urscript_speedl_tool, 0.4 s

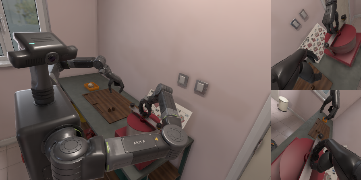R 103 525 780, 1 100 0, -60 0 80, 38, tips 15 20 124, 24 73 126, 6 73 125, -10 40 66, -21 39 59. L -98 465 941, 0 100 0, -99 0 -15, 44, tips 15 -17 124, 24 -76 126, 6 -76 125, -10 -40 66, -21 -39 59. Base. Camera 812, 4 43 90, 100 -8 0

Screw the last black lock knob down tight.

speedl(in_tool([-0.002, 0.000, 0.001, -0.01, 0.01, -1.91]), a=5) # right
rq_move(190) # right
set_thumb([0.000, 0.021, 0.000]) # right
set_index([0.000, -0.013, 0.000]) # right
set_middle([0.000, -0.020, 0.000]) # right
set_ring([0.000, 0.000, 0.000]) # right
set_little([0.000, 0.000, 0.000]) # right
speedl(in_tool([-0.001, 0.001, 0.000, 0.00, 0.00, 0.00]), a=5) # left
rq_move(138) # left
set_thumb([0.000, 0.000, 0.000]) # left
set_index([0.000, 0.000, 0.000]) # left
set_middle([0.000, 0.000, 0.000]) # left
set_ring([0.000, 0.000, 0.000]) # left
set_little([0.000, 0.000, 0.000]) # left
set_base([0.000, 0.000, 0.000])
